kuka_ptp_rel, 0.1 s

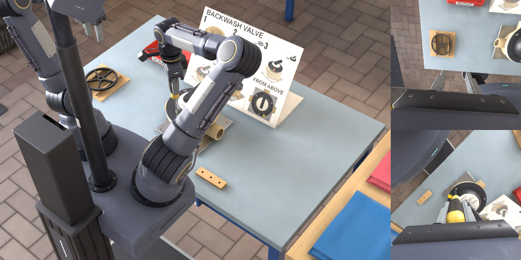R joints -4 42 55 106 -46 75 -64, 337 25 252, 0 0 -100, 59 81 0, 29. L joints 0 -4 -17 108 -22 71 -12, 326 376 308, 0 0 -100, -1 -100 0, 46. Torso joints 566. Base. Camera -645 -980 1540, 50 47 -73, 65 -76 -5

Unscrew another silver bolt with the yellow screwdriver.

R: PTP_REL {A1 1.40, A2 1.38, A3 2.35, A4 0.09, A5 -1.45, A6 1.03, A7 -11.81}
R: GRIP(0.0)
L: PTP_REL {A1 0.00, A2 -0.06, A3 0.01, A4 0.02, A5 -0.01, A6 0.02, A7 0.01}
